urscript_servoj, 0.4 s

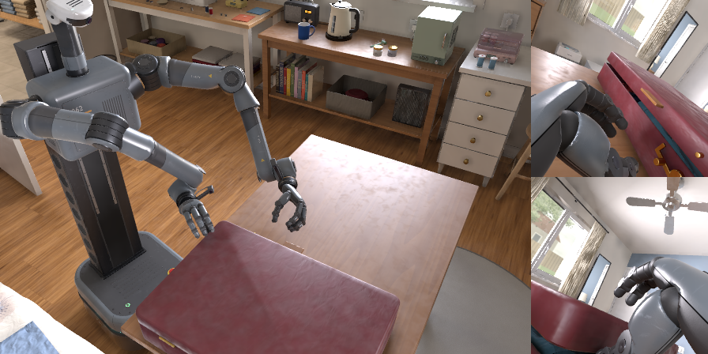R joints 103 -1 -125 79 -144 107 -27, 596 15 124, 84 -24 -48, 39 -35 85, 67, tips 17 5 123, 27 88 125, 6 88 124, -16 89 121. L joints 72 58 -121 74 80 43 91, 698 229 83, 18 -92 -35, -98 -16 -9, 36, tips 17 -21 123, 26 -73 124, 6 -73 124, -15 -73 121. Torso joints 606. Base. Camera 1357 -538 1054, -54 57 -62, 73 68 -2
servoj([1.8032, -0.0245, -2.1775, 1.3756, -2.5209, 1.8683, -0.4681]) # right
rq_move(78) # right
set_thumb([0.017, 0.005, 0.123]) # right
set_index([0.027, 0.088, 0.125]) # right
set_middle([0.006, 0.088, 0.124]) # right
set_ring([-0.016, 0.089, 0.121]) # right
servoj([1.2650, 1.0206, -2.1039, 1.2995, 1.3963, 0.7439, 1.5891]) # left
rq_move(160) # left
set_thumb([0.017, -0.021, 0.123]) # left
set_index([0.026, -0.073, 0.124]) # left
set_middle([0.006, -0.073, 0.124]) # left
set_ring([-0.015, -0.073, 0.121]) # left
set_torso([0.606])
set_base([0.000, 0.000, 0.0000])

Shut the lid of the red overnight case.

servoj([1.8068, -0.0245, -2.1798, 1.3909, -2.5158, 1.8596, -0.4819]) # right
rq_move(83) # right
set_thumb([0.017, 0.007, 0.123]) # right
set_ring([-0.017, 0.088, 0.121]) # right
servoj([1.2653, 1.0211, -2.1037, 1.3006, 1.3967, 0.7434, 1.5880]) # left
rq_move(161) # left
set_thumb([0.017, -0.021, 0.124]) # left
set_base([0.000, 0.000, 0.0002])
